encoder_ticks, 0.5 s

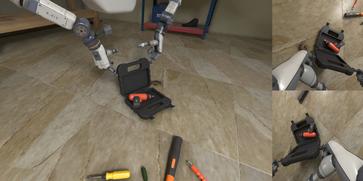R joints 27 71 -88 125 48 -32 119, 196 -101 199, -28 83 -47, 44 -32 -84, 71, tips 15 -12 123, 13 104 124, 6 44 75, -10 40 66, -22 39 59. L joints 5 63 -60 125 50 -46 109, 200 77 201, -32 -82 -48, -46 -31 83, 72, tips 15 12 123, 13 -107 123, 6 -44 74, -10 -40 66, -21 -39 60. Torso joints 18. Camera 763 -429 490, -64 51 -57, 61 79 2
2357,2856,1042,3465,2592,1682,3404,71,15,-12,123,13,104,124,6,44,75,-10,40,66,-22,39,59,2104,2762,1364,3467,2612,1524,3293,72,15,12,123,13,-107,123,6,-44,74,-10,-40,66,-21,-39,60,18

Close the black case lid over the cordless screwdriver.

2489,2732,1053,3269,2792,1657,3243,72,15,-13,123,18,106,124,6,43,74,-10,40,66,-22,39,59,2253,2619,1386,3260,2730,1462,3157,72,15,12,123,18,-105,124,6,-44,74,-10,-40,66,-21,-39,59,17
